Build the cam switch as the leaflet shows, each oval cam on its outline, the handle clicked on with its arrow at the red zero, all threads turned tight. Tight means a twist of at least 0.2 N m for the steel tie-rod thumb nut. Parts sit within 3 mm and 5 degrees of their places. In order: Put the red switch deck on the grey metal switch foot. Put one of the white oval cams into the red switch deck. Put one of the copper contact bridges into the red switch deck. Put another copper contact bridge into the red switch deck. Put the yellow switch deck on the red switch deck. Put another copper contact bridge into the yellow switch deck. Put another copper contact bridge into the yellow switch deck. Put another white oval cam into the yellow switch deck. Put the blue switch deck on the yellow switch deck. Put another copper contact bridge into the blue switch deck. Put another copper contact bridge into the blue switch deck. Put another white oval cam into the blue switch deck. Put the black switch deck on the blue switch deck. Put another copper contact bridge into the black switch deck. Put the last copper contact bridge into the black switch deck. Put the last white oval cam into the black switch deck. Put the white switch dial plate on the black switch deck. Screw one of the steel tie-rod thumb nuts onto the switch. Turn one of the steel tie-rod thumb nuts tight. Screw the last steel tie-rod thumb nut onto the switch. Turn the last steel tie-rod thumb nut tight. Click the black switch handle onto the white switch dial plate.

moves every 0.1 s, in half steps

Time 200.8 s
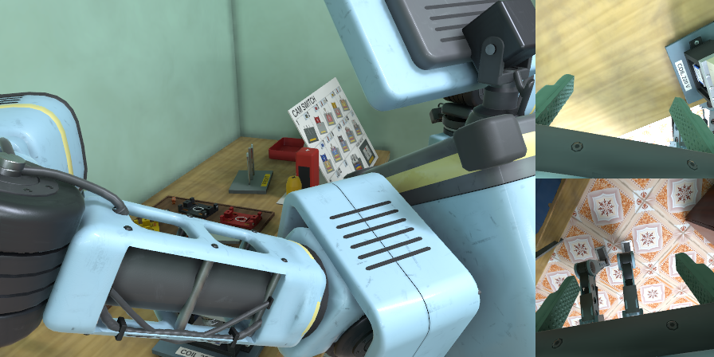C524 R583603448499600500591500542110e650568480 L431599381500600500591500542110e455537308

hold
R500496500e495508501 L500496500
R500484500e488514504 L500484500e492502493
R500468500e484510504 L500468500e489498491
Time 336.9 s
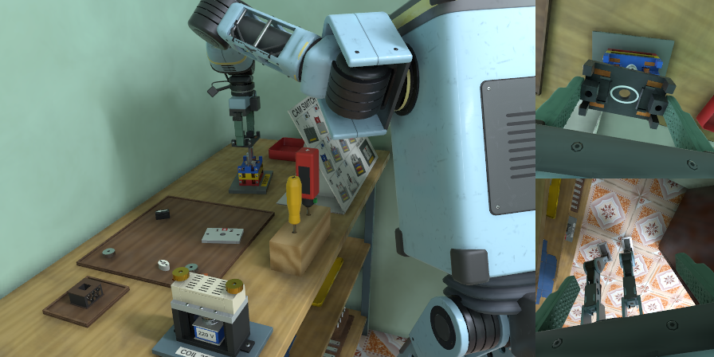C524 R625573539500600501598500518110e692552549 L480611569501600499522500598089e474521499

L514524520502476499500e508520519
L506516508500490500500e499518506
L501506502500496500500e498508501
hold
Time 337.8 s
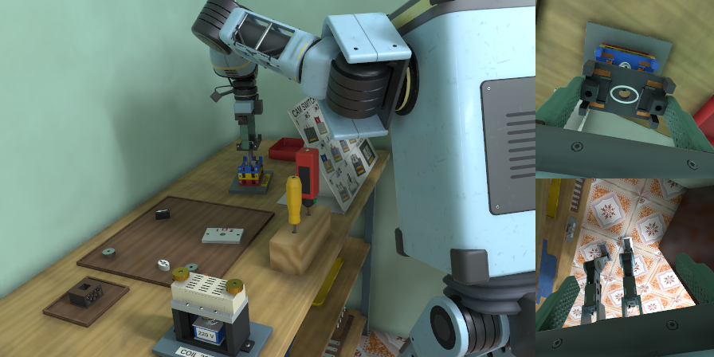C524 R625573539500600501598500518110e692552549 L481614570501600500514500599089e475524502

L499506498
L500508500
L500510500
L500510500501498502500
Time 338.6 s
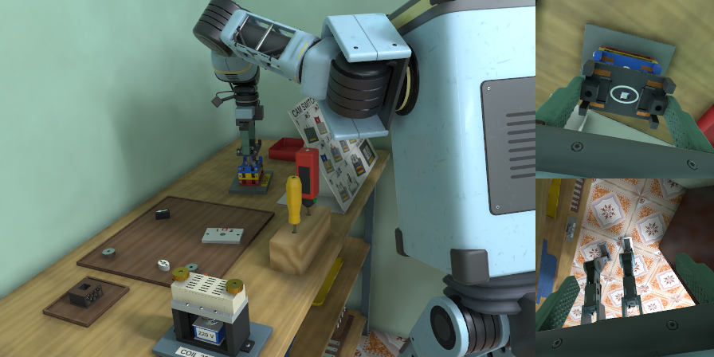C524 R625573539500600501598500518110e692552549 L481618570499600500513500599089e475525503

L500510500
L500510500
L500512500
L500516500
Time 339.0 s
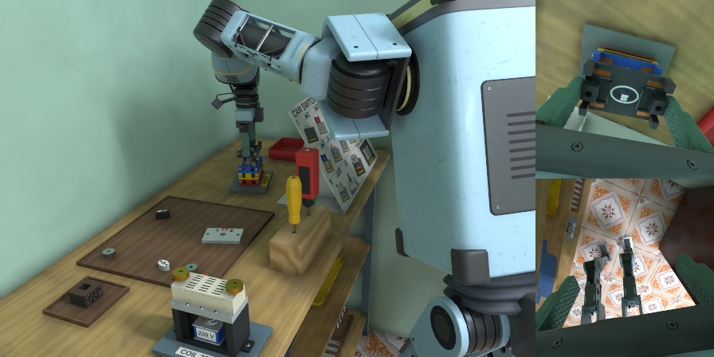C524 R625573539500600501598500518110e692552549 L481619570499600501513499599089e475526503

L499520498
L498502501500500500500
hold
L499500503
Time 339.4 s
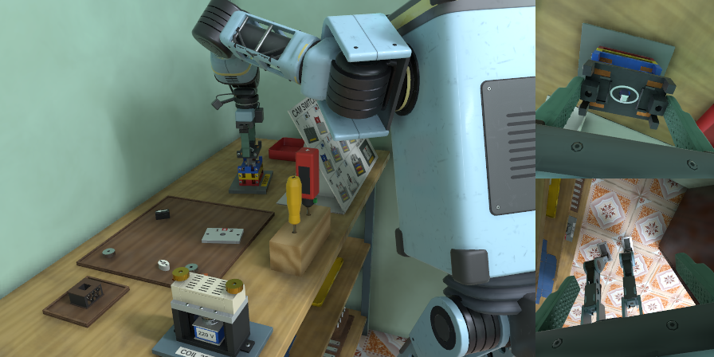C524 R625573539500600501598500518110e693553549 L481619570500600502514498599089e475526502

hold
hold
L498498501
L498494501
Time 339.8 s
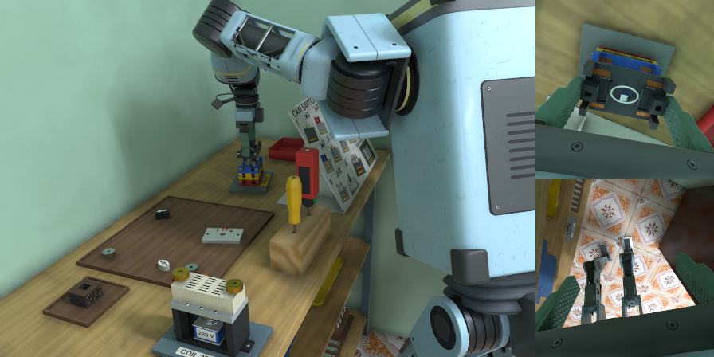C524 R625573539500600501598500518110e692552549 L481619570499600502514499599089e475526503

L498490501
L498490501
hold
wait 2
L500498500
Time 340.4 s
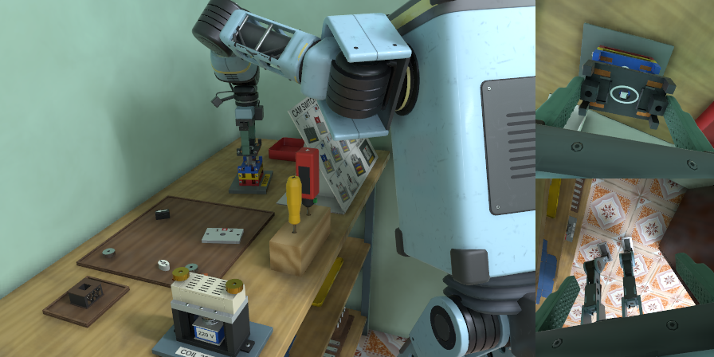C524 R625573539500600501598500518110e692552549 L481617570500600502514498599089e475525502

L500496500
L498492501
L498490501498500501500
L498492501
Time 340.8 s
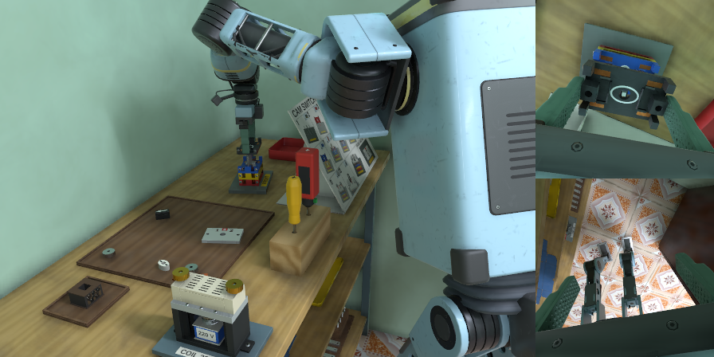C524 R625573539500600501598500518110e692552549 L481616570499600501514499599089e475525502

hold
L500502500
L500508500
L500512500
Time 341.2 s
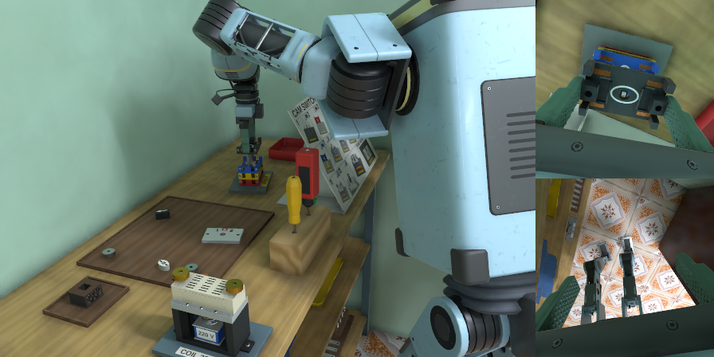C524 R625573539500600501598500518110e692552549 L481616570499600501514499599089e475525502

L498514501
L498512501
L498510501
L498510501
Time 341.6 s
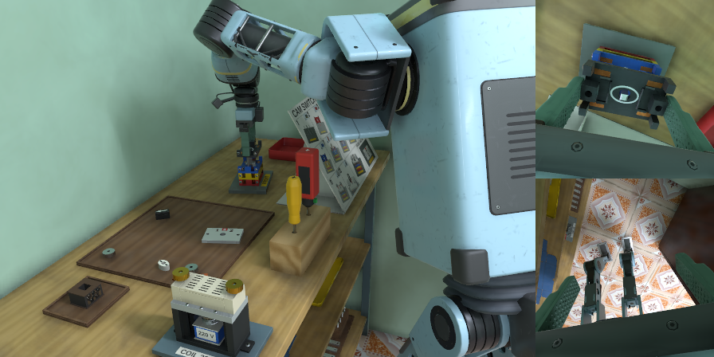C524 R625573539500600501598500518110e692552549 L481619570499600501514499599089e475526503

L498512501
L498518501
L498522501
L498502501500500500500
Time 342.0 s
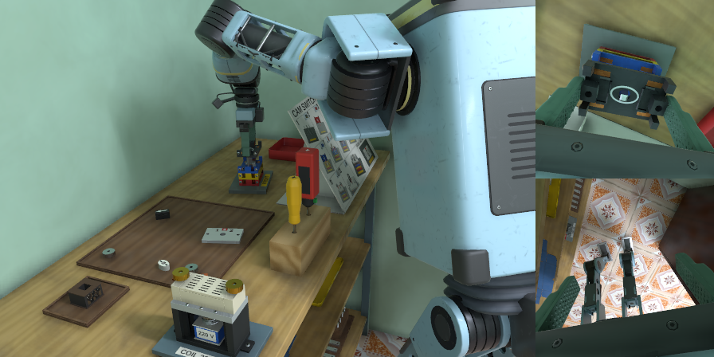C524 R625573538500600501598500518110e692552549 L481619570499600500514500599089e476526504

hold
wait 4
L498504501
L498506501
hold
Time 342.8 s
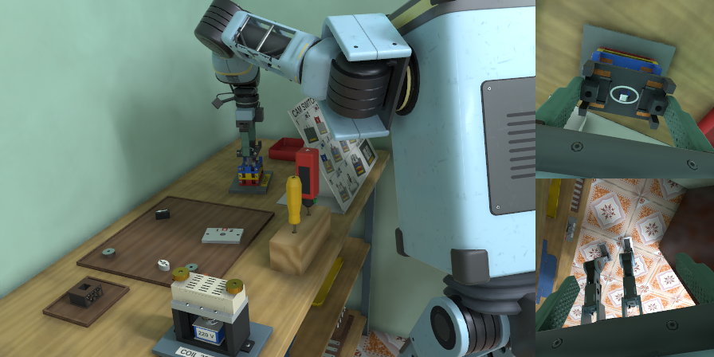C524 R625573539500600501598500518110e692552549 L481619570499600500514500599089e476526504

hold
L498508501
L500508500
hold
L500506500
hold
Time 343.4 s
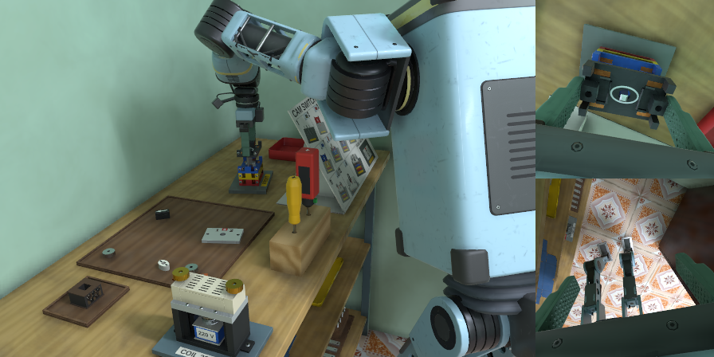C524 R625573539500600501598500518110e692552549 L481619570499600500514500599089e476526504

hold
L500508500
hold
L502506499
L499506498
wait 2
L497508499
